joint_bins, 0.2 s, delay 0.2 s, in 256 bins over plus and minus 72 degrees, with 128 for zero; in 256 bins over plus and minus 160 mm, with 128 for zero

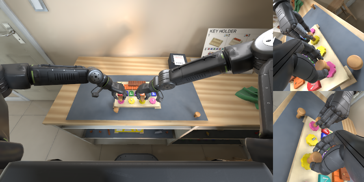R joints 106 29 -135 113 75 -15 21, 443 -33 66, -1 -1 -100, 33 94 -1, 20, tips 12 22 104, 21 55 105, 5 56 105, -8 34 49, -18 33 44. L joints 93 46 -117 107 110 -35 -43, 445 97 65, 0 1 -100, -4 100 1, 20, tips 16 -24 104, 20 -57 105, 5 -57 105, -8 -33 49, -18 -33 45. Torso joints 730. Base. Head 0 54. Camera 128 2 570, 59 0 -81, 0 -100 0

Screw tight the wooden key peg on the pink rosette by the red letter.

117 124 139 133 112 92 170 17 128 128 128 128 128 128 128 128 128 128 128 128 128 128 128 125 117 132 112 136 101 93 12 127 128 128 128 128 128 128 128 128 128 128 128 128 127 128 128 128 128 128 128 128
